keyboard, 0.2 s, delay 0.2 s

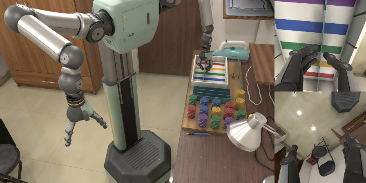R -245 692 657, 0 100 0, 77 0 64, 126, tips 0 -75 145, 23 74 147, 0 74 147, -23 74 147. L 429 1053 1582, 5 100 -1, -97 5 25, 14, tips 0 17 145, 23 -15 147, 0 -15 147, -23 -15 147. Base. Camera 1880, -4 61 79, 100 7 0

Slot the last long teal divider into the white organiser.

L> d3 r17 s1
